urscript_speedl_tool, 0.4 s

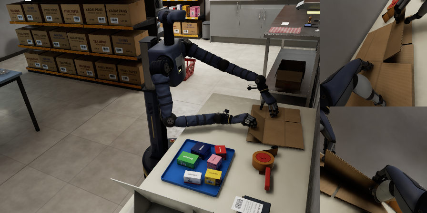R 496 969 1377, 75 56 -35, 51 -83 -23, 0, tips 17 40 120, 20 54 121, 4 58 122, -12 63 122, -28 65 109. L 641 1000 1569, 2 100 -3, -36 3 93, 96, tips 15 12 123, 21 -105 124, 5 -105 125, -13 -107 122, -28 -103 103. Base. Camera 1786, -4 49 87, 100 9 0

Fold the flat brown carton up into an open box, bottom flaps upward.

speedl(in_tool([0.000, 0.000, 0.000, 0.00, 0.00, 0.00]), a=5) # right
rq_move(238) # right
set_thumb([-0.009, -0.044, 0.029]) # right
set_index([0.002, 0.022, 0.011]) # right
set_middle([0.000, 0.004, 0.005]) # right
set_ring([0.000, -0.013, 0.000]) # right
set_little([0.000, -0.016, 0.000]) # right
speedl(in_tool([0.000, 0.000, 0.000, 0.00, 0.00, 0.00]), a=5) # left
rq_move(22) # left
set_thumb([0.000, 0.000, 0.000]) # left
set_index([0.000, 0.000, 0.000]) # left
set_middle([0.000, -0.003, 0.000]) # left
set_ring([0.000, 0.000, 0.000]) # left
set_little([0.000, 0.000, 0.000]) # left
set_base([0.000, 0.000, 0.000])
